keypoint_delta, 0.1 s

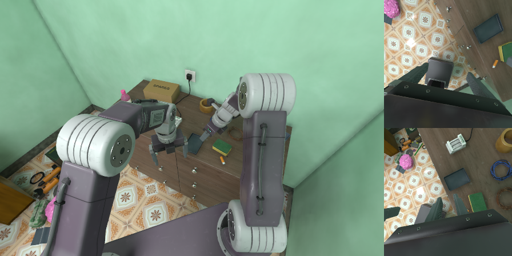R 63 640 508, -32 93 20, 63 5 77, 32. L -88 625 378, 0 100 0, 95 0 31, 110. Camera 847, 0 75 66, 100 0 0

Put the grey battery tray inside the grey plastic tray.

R466521521486492504476490512 L500500500500500500500500500
